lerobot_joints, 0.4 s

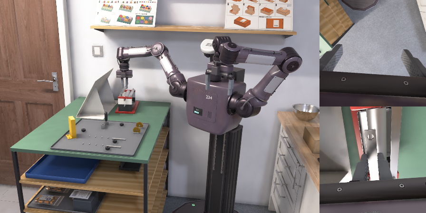R joints 18 135 -74 64 -67 58 -1, 49 -762 169, 0 0 -100, -65 76 0, 17. L joints 8 146 29 111 82 115 -62, 259 164 384, 0 0 -100, 0 100 0, 110. Torso joints 631. Base. Camera 1447 940 779, -68 -66 -33, -70 72 2
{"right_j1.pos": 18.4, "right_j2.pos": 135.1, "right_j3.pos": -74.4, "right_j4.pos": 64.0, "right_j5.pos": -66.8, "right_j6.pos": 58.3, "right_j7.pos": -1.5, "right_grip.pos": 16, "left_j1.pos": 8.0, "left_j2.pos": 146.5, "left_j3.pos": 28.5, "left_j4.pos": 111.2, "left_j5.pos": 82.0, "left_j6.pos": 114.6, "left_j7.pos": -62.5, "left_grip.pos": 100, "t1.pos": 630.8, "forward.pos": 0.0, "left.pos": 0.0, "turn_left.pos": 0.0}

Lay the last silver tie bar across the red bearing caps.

{"right_j1.pos": 15.8, "right_j2.pos": 131.2, "right_j3.pos": -79.1, "right_j4.pos": 56.1, "right_j5.pos": -64.2, "right_j6.pos": 63.3, "right_j7.pos": -4.6, "right_grip.pos": 0, "left_j1.pos": 8.0, "left_j2.pos": 146.4, "left_j3.pos": 28.4, "left_j4.pos": 111.2, "left_j5.pos": 81.9, "left_j6.pos": 114.7, "left_j7.pos": -62.5, "left_grip.pos": 100, "t1.pos": 630.9, "forward.pos": 0.0, "left.pos": 0.0, "turn_left.pos": 0.0}
